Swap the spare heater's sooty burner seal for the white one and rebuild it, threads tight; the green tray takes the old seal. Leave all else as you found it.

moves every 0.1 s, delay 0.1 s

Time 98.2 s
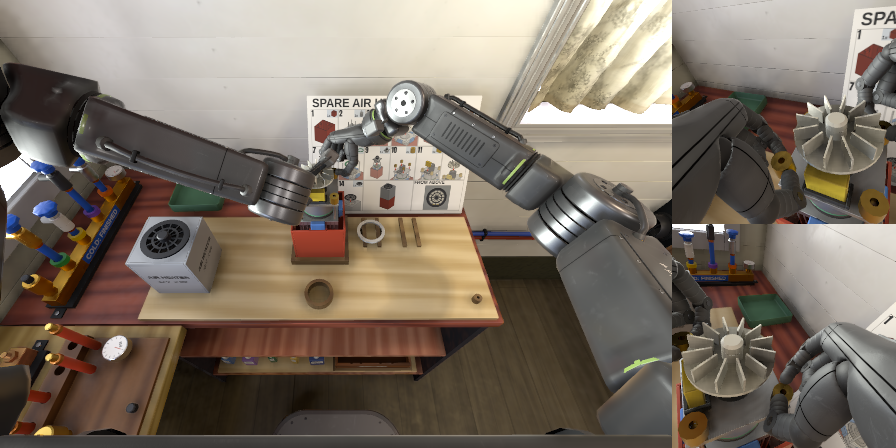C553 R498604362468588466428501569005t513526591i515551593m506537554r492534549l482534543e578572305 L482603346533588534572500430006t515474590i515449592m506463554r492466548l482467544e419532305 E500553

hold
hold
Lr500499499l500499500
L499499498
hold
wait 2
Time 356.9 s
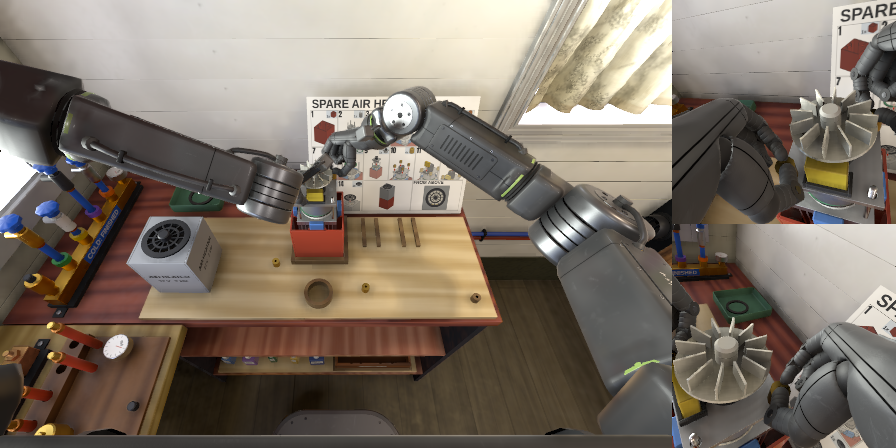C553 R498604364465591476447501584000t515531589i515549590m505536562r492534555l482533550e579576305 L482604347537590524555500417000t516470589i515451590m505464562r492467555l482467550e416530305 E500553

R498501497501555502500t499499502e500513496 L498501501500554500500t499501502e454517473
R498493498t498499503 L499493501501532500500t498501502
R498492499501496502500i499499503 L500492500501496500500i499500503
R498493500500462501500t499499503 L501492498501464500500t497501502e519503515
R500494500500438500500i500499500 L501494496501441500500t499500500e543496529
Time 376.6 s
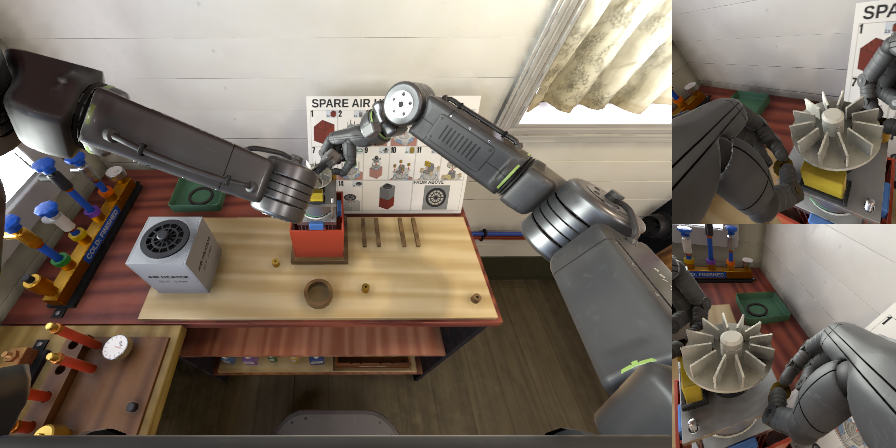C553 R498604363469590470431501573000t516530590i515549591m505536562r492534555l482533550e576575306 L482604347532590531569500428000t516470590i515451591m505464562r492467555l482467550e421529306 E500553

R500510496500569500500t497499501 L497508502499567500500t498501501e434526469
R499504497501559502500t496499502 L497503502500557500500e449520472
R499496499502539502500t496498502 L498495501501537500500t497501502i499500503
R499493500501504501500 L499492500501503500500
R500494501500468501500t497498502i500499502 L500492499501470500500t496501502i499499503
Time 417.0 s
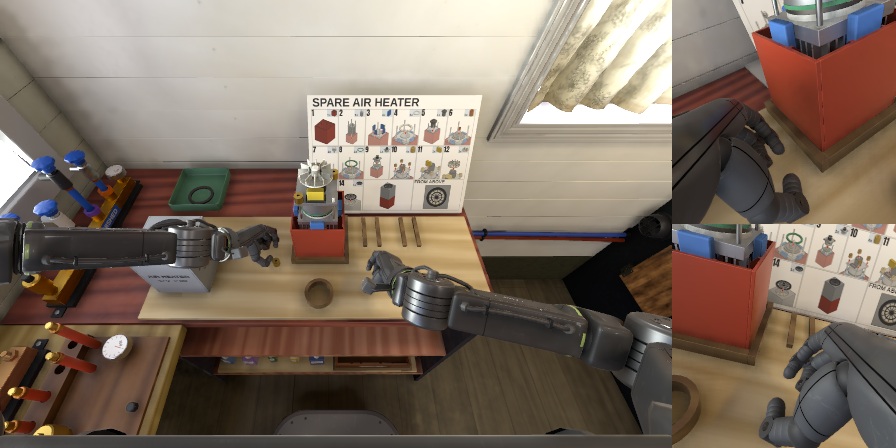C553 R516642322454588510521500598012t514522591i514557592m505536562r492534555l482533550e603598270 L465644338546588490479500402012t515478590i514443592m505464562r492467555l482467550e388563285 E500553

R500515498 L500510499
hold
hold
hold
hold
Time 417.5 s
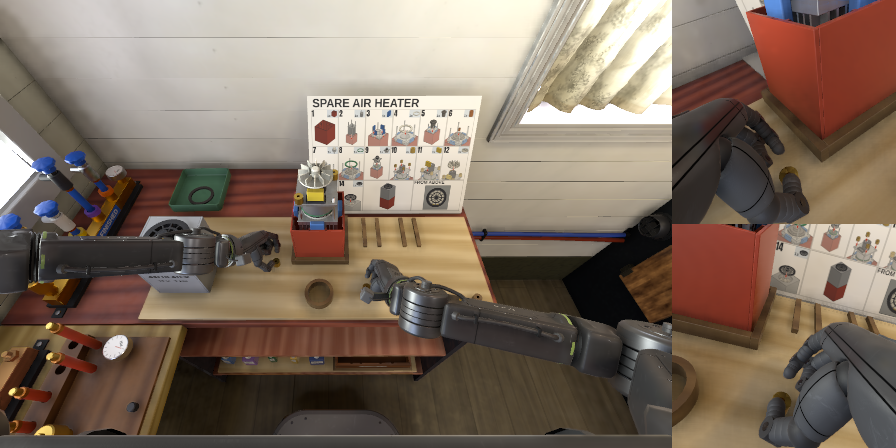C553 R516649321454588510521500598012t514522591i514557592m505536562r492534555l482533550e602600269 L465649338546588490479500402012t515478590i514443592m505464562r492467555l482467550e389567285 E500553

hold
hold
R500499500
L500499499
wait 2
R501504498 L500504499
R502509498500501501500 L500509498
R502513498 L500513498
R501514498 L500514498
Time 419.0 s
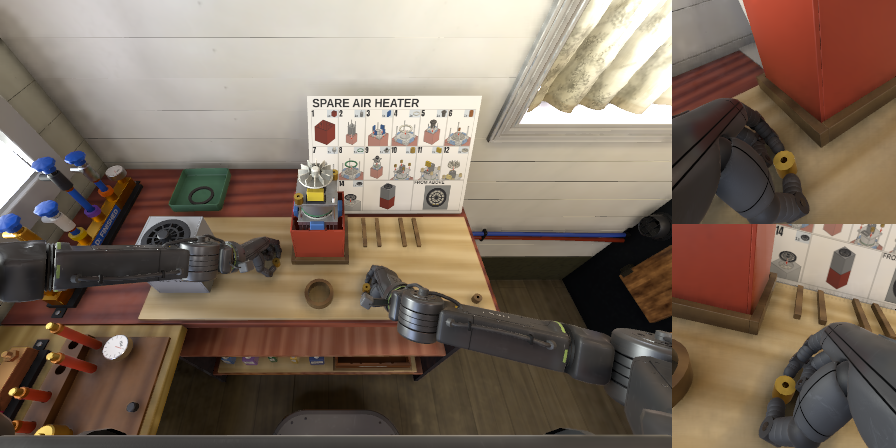C553 R516655321454588510521500598012t514522591i514557592m505536562r492534555l482533550e601602267 L464655338546588490479500402012t515478590i514443592m505464562r492467555l482467550e390572284 E500553

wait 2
Rt500505500i501495500 Lt500495500i501505500
hold
Ri501495500 Li501505500
Ri500495500 Li500505500
Rt500500499i500497499 Lt500500499i500503498
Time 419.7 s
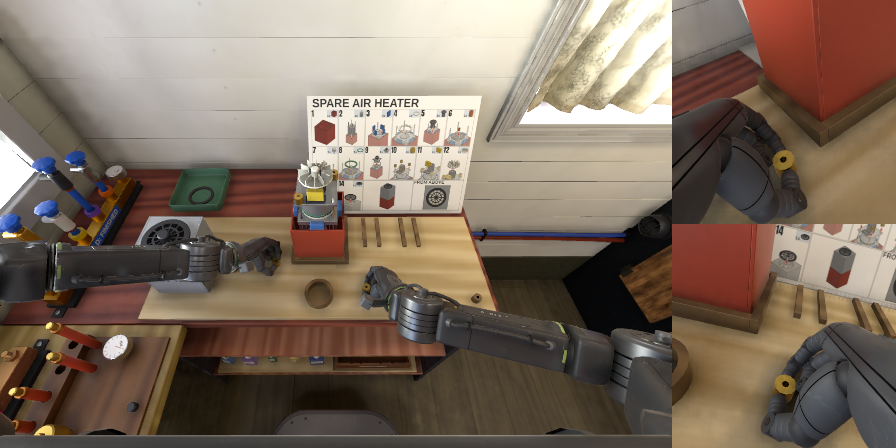C553 R516655321454588510521500598006t514526591i515553592m505536562r492534555l482533550e601602267 L464655338546588491479500402007t515474591i515447592m505464562r492467555l482467550e390572284 E500553

Rt501504497i501494496m500500498r500500498l500500498 Lt500496497i501507496m500500498r500499498l500500498
Rt501510495i502490494m500500497 Lt501490495i502510494m500500497r500500497
Rr500500497
Rt501512495i502489495m500500497l501500498 Lt501488495i502511495m500500497r500500498l501500498
Rm500500497r500500498 Lm500500497r500500498
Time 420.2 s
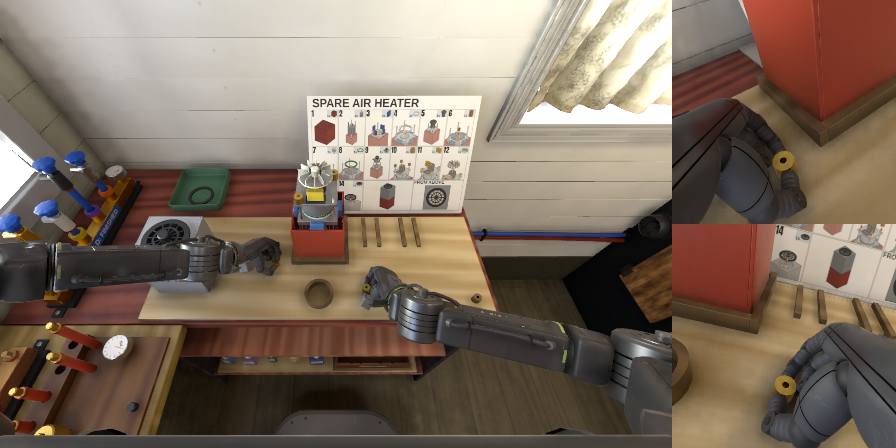C553 R516655321454588510521500598005t515526590i515551591m505536560r492534553l482533548e601602267 L464655338546588491479500402006t515475590i515449591m505464560r492467553l482467548e390572284 E500553

Rr500500498l501501498 Lr500500498l501499498
Ri502489494m500500497r500500498l500500498 Lm500500497r500500498l500500498
L500499499
R501497499m500500497r500500498l500500498 L500497499m500500497r500500498l500500498
R501494499 L500494499
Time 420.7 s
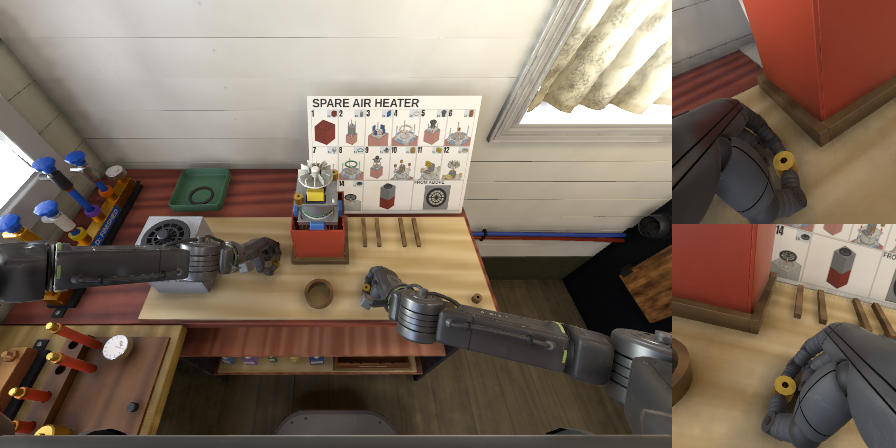C553 R516655321454588510521500598005t515526590i515551592m506536555r492533550l482533545e601602267 L464655338546588491479500402005t515474590i515449592m506464555r492467550l482467545e390572284 E500553

R500489499 L500489499
R500484499m500501499r500501498l500501499 L500484499m500499499r500499499l500499499
R500480499e504492507 L500480499
R501481499 L500481499
R501487499 L501487499
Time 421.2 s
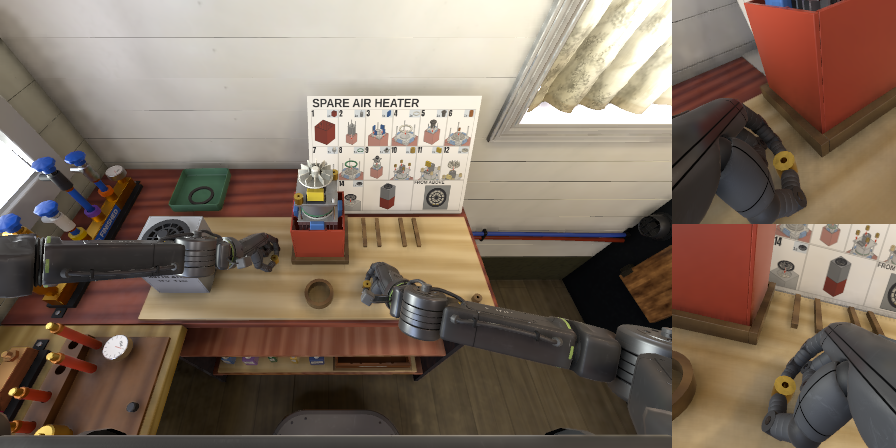C553 R516650321454588510521500598005t515526590i515551592m506537553r492534548l482535543e602601268 L464650338546588491479500402006t515474590i515449592m506463553r492466548l482466543e389569284 E500553

L501493499m500499499r499499499l500499499
Rr499501499l500501499
hold
hold
R499487502 L501486505e503483508
R497473504 L503471511e505472512
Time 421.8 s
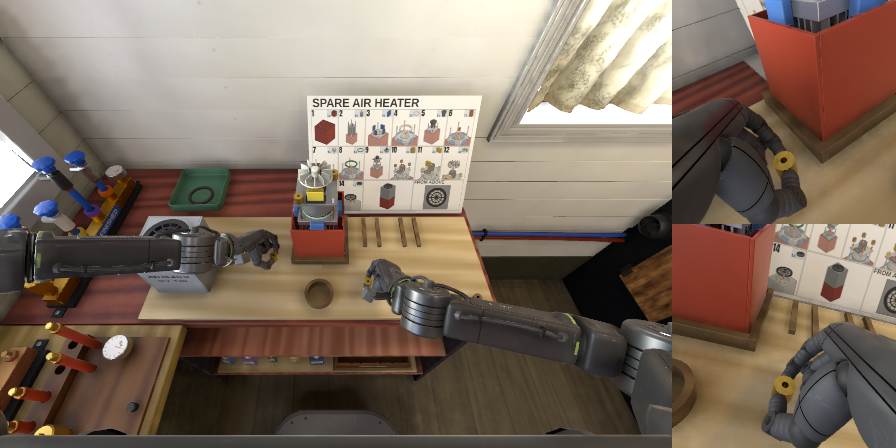C553 R516647321454588510521500598006t515526590i515551592m506537553r491535547l482536543e603599269 L464648338546588491479500402006t515474590i515449592m505462552r491465547l482465543e389566284 E500553

R496456507 L505453519e507454516
R495445509 L505442524
R495436510 L506434528
R494435510e496479526 L506433529
R495447509 L505446526500501500500
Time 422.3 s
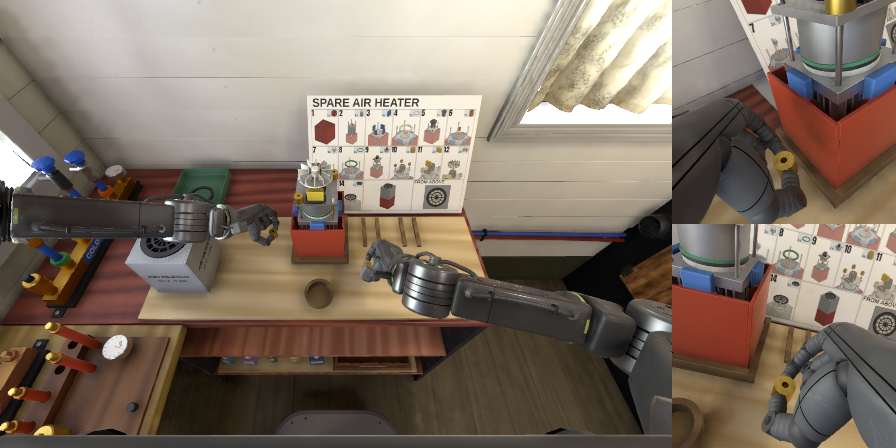C553 R515631324454588510522500598006t515526590i515551592m506537553r491535547l482536543e603595275 L466630345546588491479500402006t515474590i515449592m505462552r491465547l482465543e391549290 E500553

R496463508500500500500 L504463521500502501500
R497476507500501500500 L503477516500503501500e524468511
R496482506500502500500e494492513 L503484514500503501500e519480509
R496484505e496485516 L503486514501503500500e512490506
R496484506501502500500e498476520 L503486515501503500500e505500504
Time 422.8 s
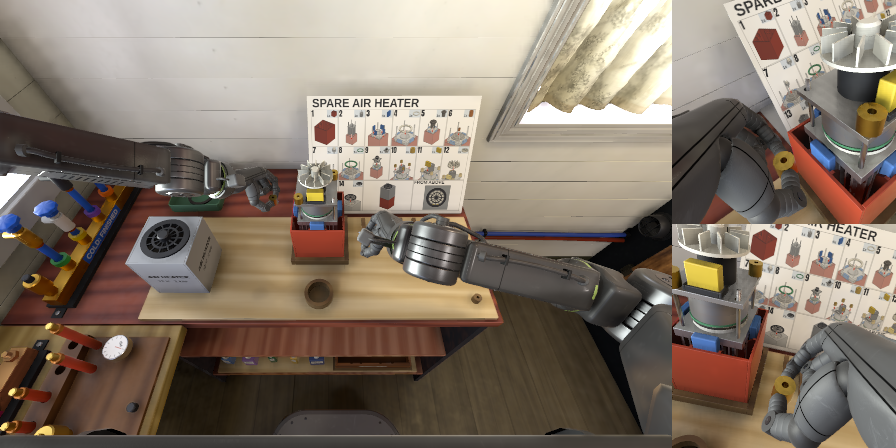C553 R513616328454588510522500597006t515526590i515551592m506537553r491535547l482536543e601590282 L468615354545588489476500403006t515474590i515449592m505462552r491465547l482465543e401531294 E500553

R496484506e499471520 L504486514501503500500e496511501
R495482508501502500500e497465523 L505485516500504500500e490524500
R491475514500504500500e491451531 L506479527500507500500e491538503
R486470522501506500500e483440537 L509474536501510500500
R480474528501506500500e477443536 L516473530501511500500
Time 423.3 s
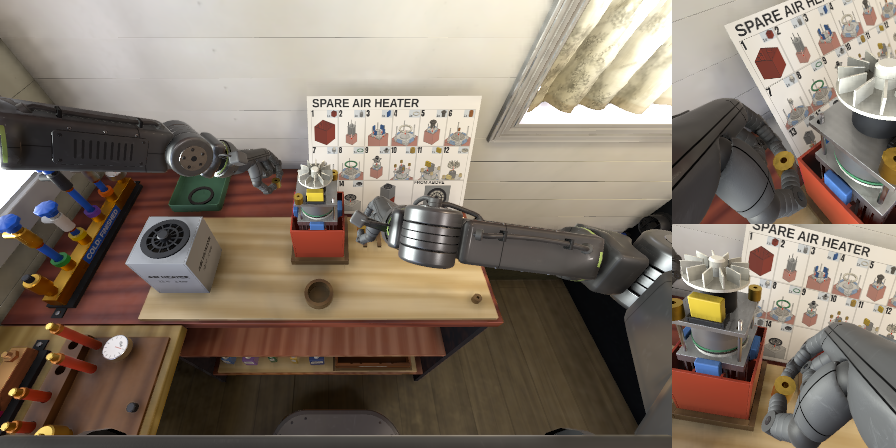C553 R511609331454588513525499597006t515526590i515551592m506537553r491535547l482536543e600578291 L469610361544589487472500404006t515474590i515449592m505462552r491465547l482465543e400536295 E500553

R477482529e474453530 L524478515501510499500
R477491526e472464524 L528486496
R479496522e476474518 L527493484
R483499517e478480514 L522498480
R486501513e482488510 L517501482
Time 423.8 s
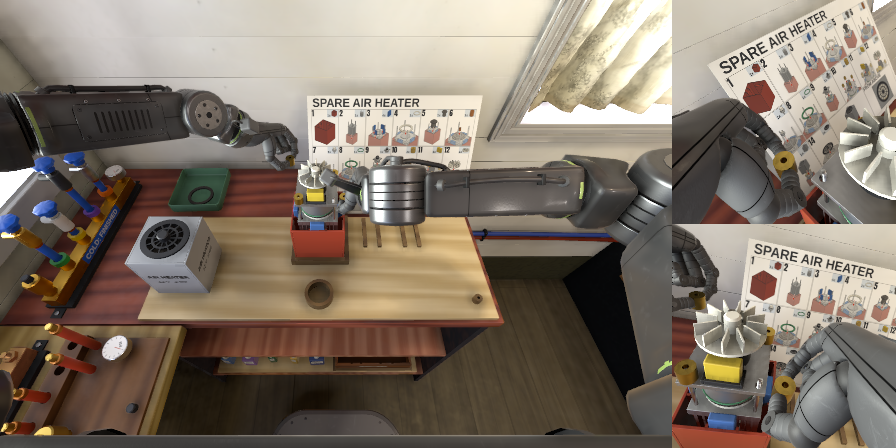C553 R502602342455588515530499595006t515526590i515551592m506537553r491535547l482536543e590559302 L478602367543589483461501408006t515474590i515449592m505462552r491465547l482465543e403540298 E500553

R491501508 L511502488
hold
hold
hold
hold
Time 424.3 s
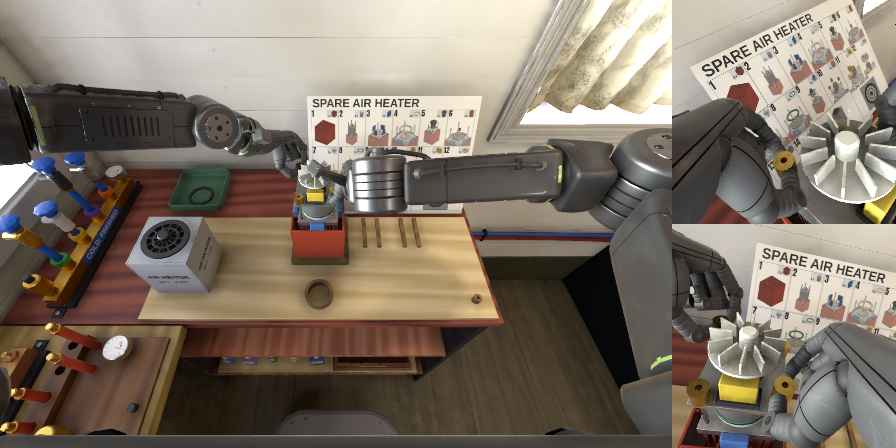C553 R498603346455588516530499595006t515526590i515551592m506537553r491535547l482536543e586556305 L482603363543589483461501408006t515474590i515449592m505462552r491465547l482465543e405537299 E500553

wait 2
R500501499501499499500e498497501 L500500499
R500503499e496493502 L500502499
R500503499501499499500e496491502
R500503499e496491502 L501503498500500499500
R500502499e498496501 L501502498
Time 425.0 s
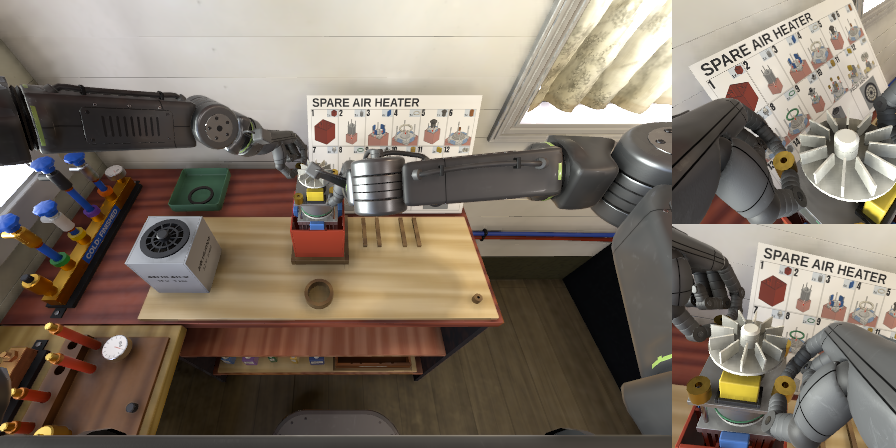C553 R498603346456588516530498595006t515526590i515551592m506537553r491535547l482536543e585554305 L482603363543589483461501408006t515474590i515449592m505462552r491465547l482465543e405537299 E500553

R500502498e499499501 L501503498e499506501
R501503499 L500503499e502501502
R501503499 L500503499e502501502
R501505499500502500500e497500501 L501504499501502500500e501507502
R500504499500505500500e493497503 L501504499500504501500t500488494i503512493r500499500e499515502
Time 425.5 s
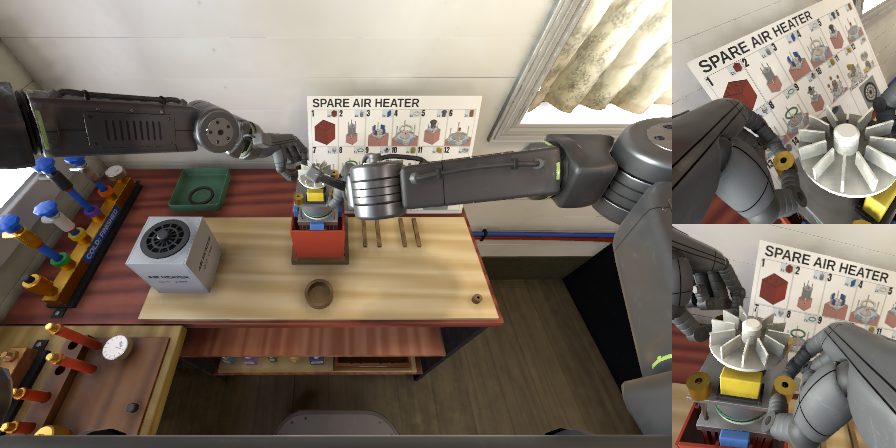C553 R498605346456588516529497596006t515526590i515551592m506537553r491535547l482536543e585554306 L482605363544588483460502408006t515474590i515449592m505462552r491465547l482465543e405538299 E500553

R500504498500511500500e485492506 L501504499500511501500e497526502
R500503498500519500500e476486510 L500503499500518500500e499536504
R498503497500529500500e452459514 L501503500500529500500i497510494
R500502498500537499500e431436512 L501502500500537499500
R501500499501530499500e438440506 L501500499500531499500t503489495
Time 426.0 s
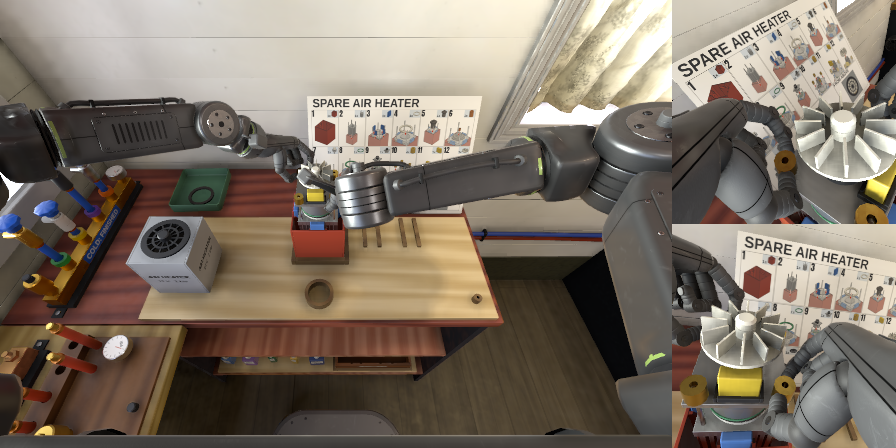C553 R498607346459588523546498589005t514526590i515551592m506537553r491535547l482536543e578549309 L482606363539589475445501417005t512474590i521450592m505462552r491464547l482465542e405548300 E500553

R502500499501519499500i502487493r500501500
hold
hold
hold
L500500499500500500500
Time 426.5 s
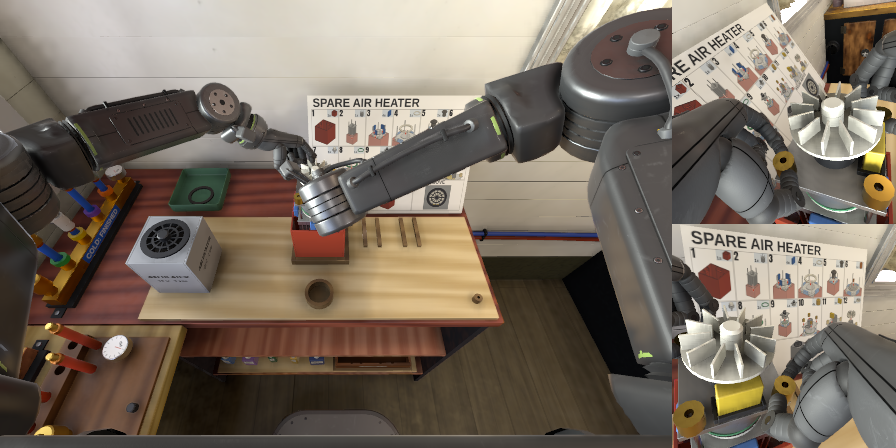C553 R499606346467588534568497573006t515526590i515551592m506537553r491536547l482536543e563533310 L482606362532588466425502434006t514474590i516449592m505462552r491464547l482465542e409555303 E500553

R501500499
hold
Lt503489494
Rt500506498i501494497 Lt501494498i500506497
Rt499500500i500499500 Lt499500500i500501500
Rt500499500i500501500 Lt500501500i500499500
Rt500498500i500502500 Lt499502500i500498500
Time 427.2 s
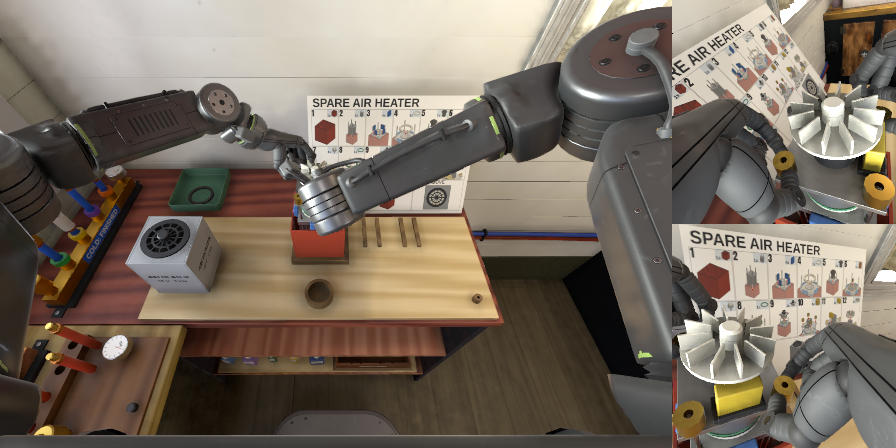C553 R499606346467588534568497573006t515525590i515551592m506537553r491536547l482536543e562533310 L482606362532588465424502435007t514474590i516448592m505462552r491464547l482465542e409555303 E500553

Rt500497500i500503500 Lt500503500i500498500
Rt500497500i500503500 Lt500503500i500497500
Rt499497500i499503500 Lt500503500i500496500
Rt499499500i499503500m500499504r500500501l500499501 Lm500501503r500500501l500501502
Rt499501500m500500505r500498505l501498503 Li499498499m500501505r500503503l500501503
Rt500501500m500500506r500499504l501498505 Lr500502505l501502505
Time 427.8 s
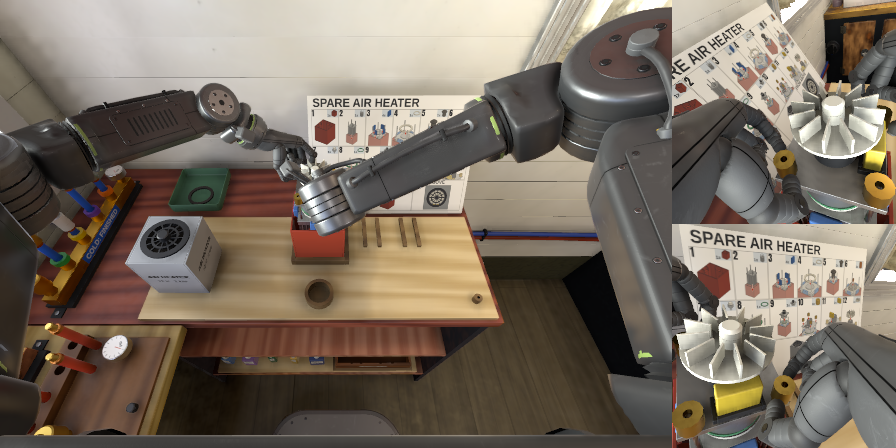C553 R499607346467588534568497573013t514521590i514556592m506537555r491536547l481535543e562533310 L482606362532588465425502434013t514479590i516443592m505462554r491464548l482465543e409555303 E500553

Rm500500505r500498504l500499503 Lt500499500m500500505r500501503l500501503
Rm500500504r500498503 Li499500500m500500505r500500502l500500503
R500497499r500499503l500500501 L501497498r500500502l500500502
R499492498498500501500m500500502 L500492498499500501500m500501503
R499488498498501502500l500500501e503492498 L500488498r500500502
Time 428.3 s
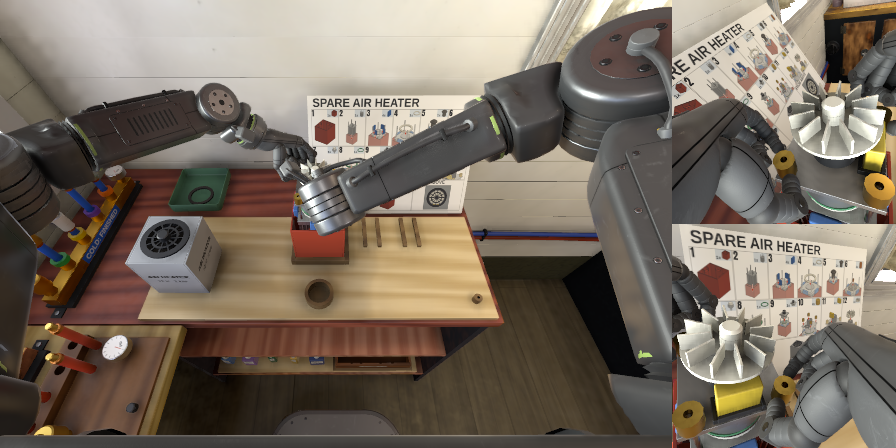C553 R498606346467588534568497573012t514522590i514556592m506537561r491533553l482533547e562533310 L482606362532588465425502434013t514478590i514443591m505463561r491466553l482466548e409555303 E500553

R499485498r500500501l500500501e501488497 L500485499m500500501r500500502l500500501
R500487499499500501500r500500501l500500501e499486496 L501487499
R501491499l500500501 L501491499500501501500
Rr500501501l501500501 Lr500500501l501500501
R501498499
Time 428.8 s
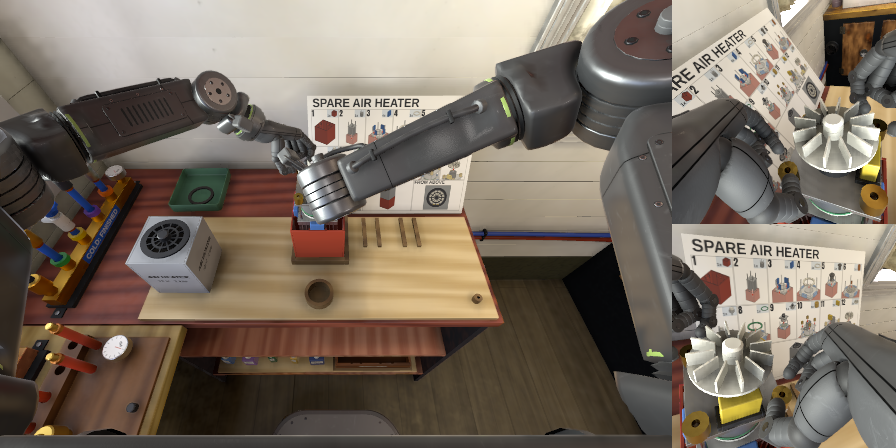C553 R498602346466588532568500573012t514522590i514556592m506536562r491533555l481533549e563529309 L482602362531588465424500435012t514478590i514443591m505463562r491466555l481467549e409552303 E500553

L500499499500500500500
Rl500500501 Ll500501500
R500499499500498500500t500503500i500497500l500499501 L500499498500497500500t500498500i500503500
R501499499500487499500t500505500i501495500e509492496 L500499498500484501500t501496500i501505500
R501499500499474499500i501494500 L500499498501469502500t501496500
R502499499499467499500i501495500e536501493 L501499497501460502500i501505500e488456489
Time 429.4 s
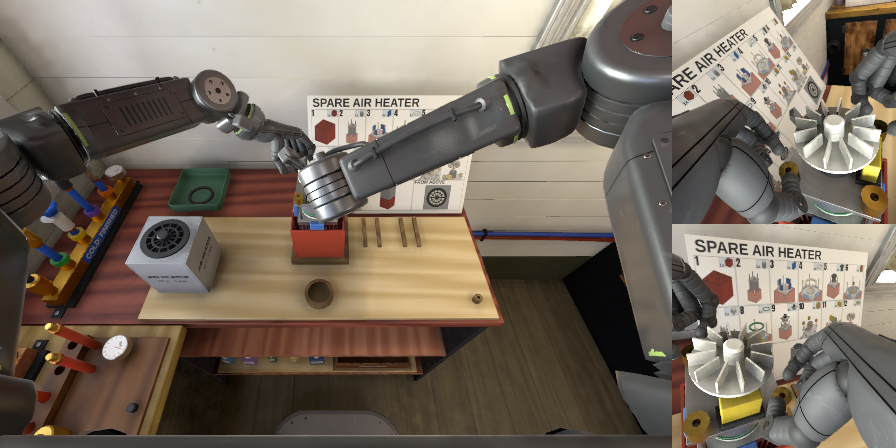C553 R498602346465589530566500575009t514524590i514554592m506536562r492534556l482533550e564528308 L482602362532588466427499432009t514476590i515445592m505463562r492466556l482468550e408551302 E500553

R502499499499465499500t500502500e542514494 L502498497502459501500t500498500i500504500
R503499499500468499500 L502498497501462500500
R503499500500472499500t500502500 L501498497501467500500t500498500e529435498
R502499500500475499500t500502500 L499499496500471500500t500498500i500501500
R500499500500477500500t500501499i500497498 L499499495500473500500t500498500e500497499
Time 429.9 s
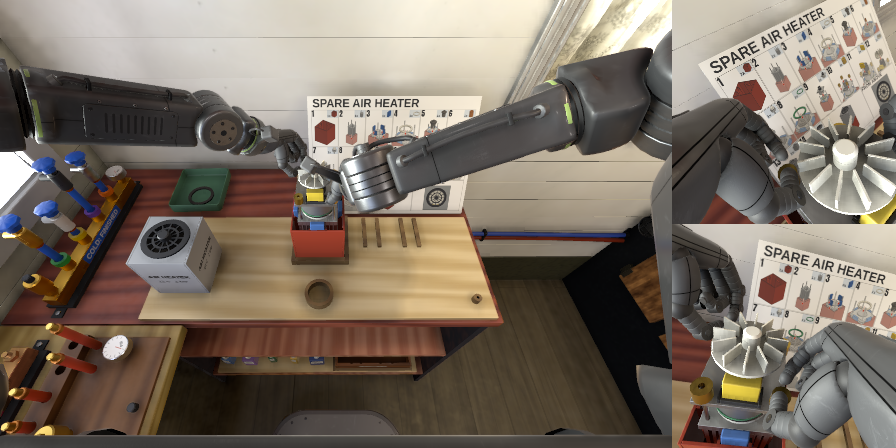C553 R498602346457590512527500596003t515528590i515549592m506536562r492534556l482533550e577530305 L482602363542590487472500404003t515472590i515450592m505463562r492466556l482468550e409529299 E500553

R499499500500480500500t500502500i500499500 L499499497500476500500t500497498i501505498m500500499r500500499e489518500
R499499499500487500500t500501500i500501500 L499498500501483500500t500499500i500501500m499500500r500499500
R500499499500493500500i500501501 Li500499500r500499500
L501498500501496500500m500500501r500500501
Lt501500501
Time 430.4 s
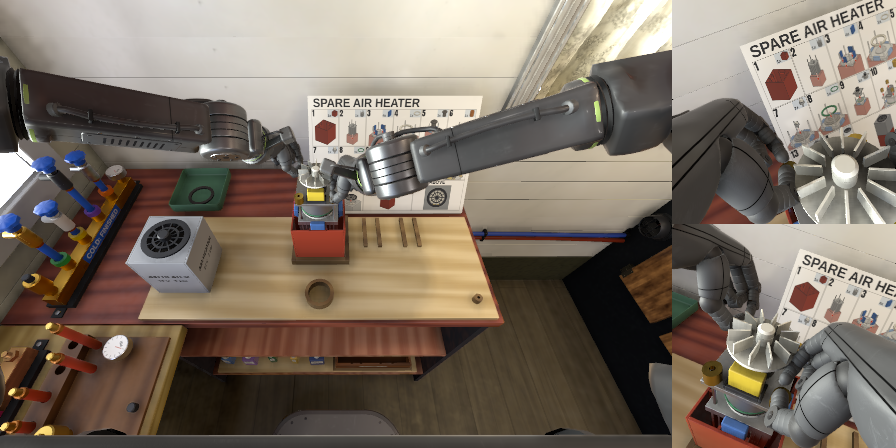C553 R498602346456590501503500600000t515530590i515549592m506537563r492534556l482532550e583530303 L482602363543590500500500400000t514470590i516452591m505463562r492466555l482468550e408530299 E500553

hold
hold
R501508499 L501508498e498513503
R501515499500502500500 L502515498500501500500e497520504
R501515499500509500500 L501516498500509500500t502500500
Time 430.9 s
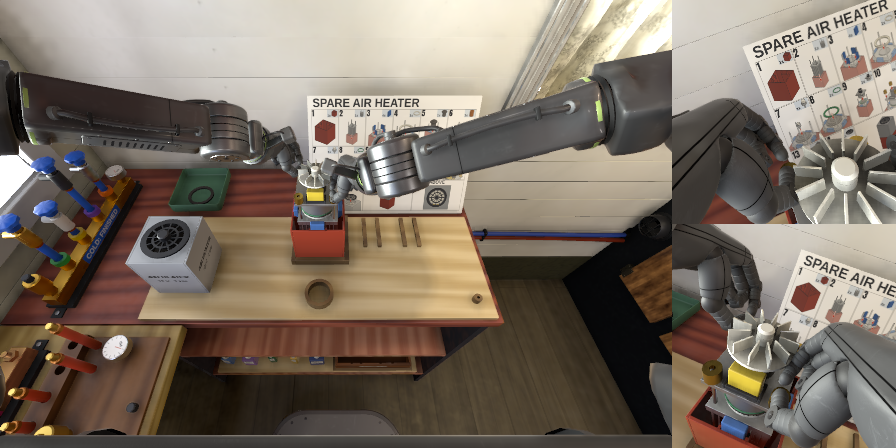C553 R498602346456590501502500600000t515530590i515549592m506537563r492534556l482532550e583530303 L482602363544590501501500400001t514470591i515451591m505463563r492466556l482468550e407531299 E500553

R501509499500517500500 L501510499500517500500t501500500
R501508498500523500500 L500509500499524500500e509492503
R500508499499526500500t500501500i500498500 L501508502499527500500t499497499i500505499m500500498r500500498l500499499e504502503
R500508499499528500500t499505498i500495498m500500498r500500498l500501498 L501507503500528500500t499492496i501510497m500500497l501500498e493526502
R500508499499533500500t500509496i501492496m500500497l501500498 L502507503500533500500t501486492i503515493r500500497e485560502
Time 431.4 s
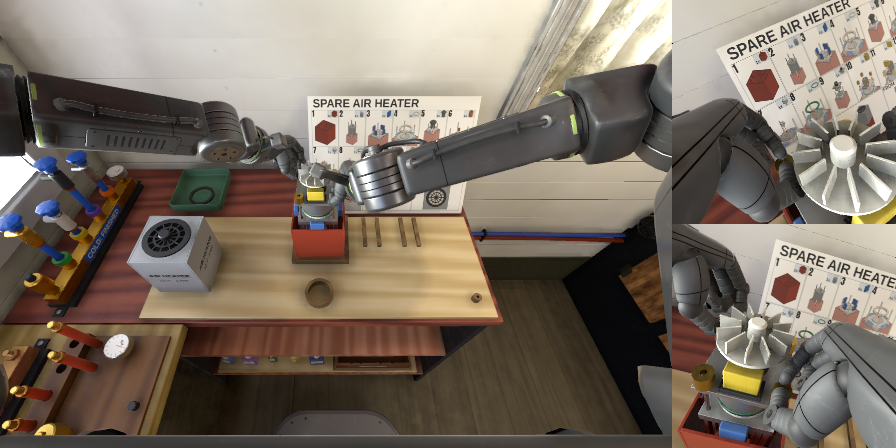C553 R498604347457590511523499597000t516530589i516549590m506537563r492534556l482532550e579533307 L482604363543590490479500402000t516468589i516450589m505463562r492466556l482467550e408532301 E500553

R499507498499541500500t500511496i502490496r500500497e453499512 L501506502500542500500t501485492i503515493m500500497l501500498e491576505
R499506497499547500500t499507498i501493498m500500497l501500498e438487509 L500505500499549499500t501490496i502509497m500500497r500500498l501500498e507571509
R498499497500539500500t499504499i500495499m500500497r500500498e442475502 L500499499500541498500t500493498i501506499r500500498
R499491499500523499500t497494504i497504504m500500502r500500502l500500501 L499492498t499495499i500504500m500500497r500500498l500500498
R500490499500498499500i498505504m500500504r500500502l500500503e494480494 L499490498500498498500t499498500i500501501r500500498l500500498
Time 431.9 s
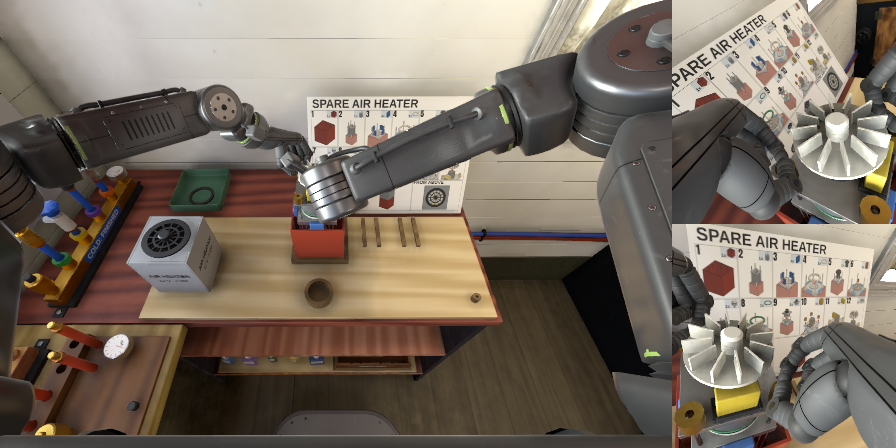C553 R498605347468590530569501572000t516536587i517545588m506537558r492534552l483533547e561531310 L482605363530590470432499427000t517465588i516456588m506463558r492466552l483467547e407554303 E500553

R501490499501475500500e522485492 L499490498500474500500t499500500i500500501m500500497r500500498
R502493497501459500500r500500502e543496492 L500493496500458500500t499505502i499495502m500500505r500500504l500500503
R503496497500454500500i499500500r500500501e553507492 L501496494501453500500
R503499499500454500500e551510491 L502498494501454499500m500501506e495467493
R503500501500456501500 L502499495500455498500m500500502e497493497
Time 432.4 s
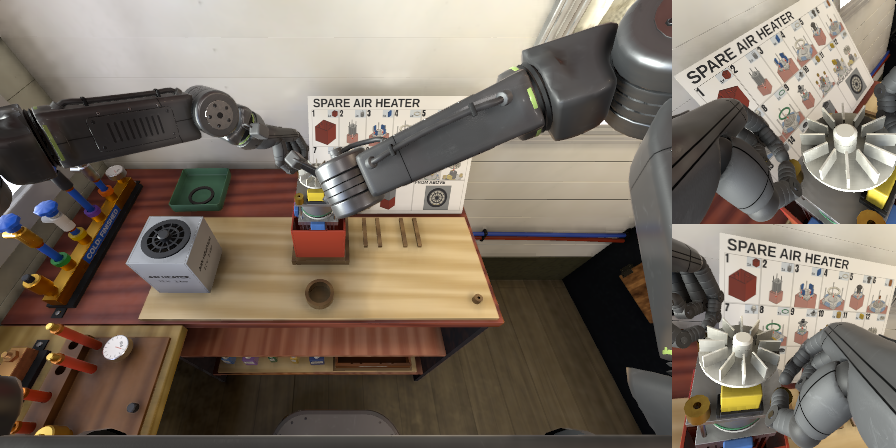C553 R498602346462590520547500588000t514530590i515550592m506537562r492534555l482533550e569525307 L482602363537591480456499410000t515468590i515452591m506464559r492467553l482467548e403545299 E500553

R502503501500462501500 L501502498501461498500m500500502l500500501e498512500
R500510500 L500508501502474498500r500500501l500500501
R500514499501493500500 L500512501502493499500l500500501
R500511498501513500500 L500511500500514499500
R500509498500529500500e479511511 L500510500499529500500
